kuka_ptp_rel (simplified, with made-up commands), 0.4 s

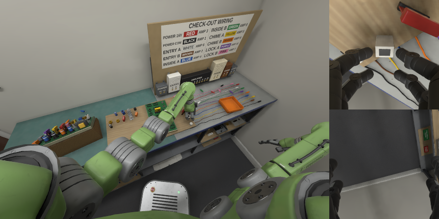R joints 56 -15 85 45 66 -154 -2, 319 -543 126, 0 0 -100, 98 20 0, 126, tips 18 -74 147, 18 74 147, -18 74 147, -18 -74 147. L joints -28 47 10 41 53 -114 -126, 588 -151 53, -6 -27 -96, 97 -23 0, 31, tips 18 24 147, 18 -24 147, -18 -24 147, -18 24 147. Torso joints 741. Base. Camera 109 4 721, 61 6 -79, 9 -100 0

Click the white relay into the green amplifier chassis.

R: PTP_REL {A1 -0.03, A2 0.12, A3 -0.09, A4 -0.07, A5 -0.03, A6 0.02, A7 0.00}
L: PTP_REL {A1 -0.01, A2 0.42, A3 -0.80, A4 -0.59, A5 -0.70, A6 1.32, A7 -0.93}
L: GRIP(6.0)
L: SET_thumb({thumb_x 0.0, thumb_y -13.1, thumb_z -6.4})
L: SET_index({index_x 0.0, index_y 19.6, index_z -9.7})
L: SET_middle({middle_x 0.0, middle_y 18.8, middle_z -8.8})
L: SET_ring({ring_x 0.0, ring_y -18.8, ring_z -8.9})
